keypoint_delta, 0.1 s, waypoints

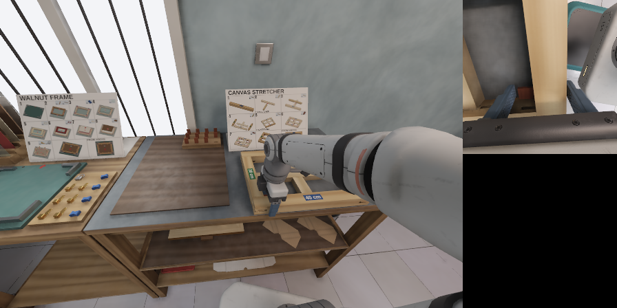R 126 444 324, 0 100 0, 10 0 -100, 77. Base. Camera 461, 0 60 80, 100 0 0

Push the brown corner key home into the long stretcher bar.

R500497501499500502501498494 B499500500
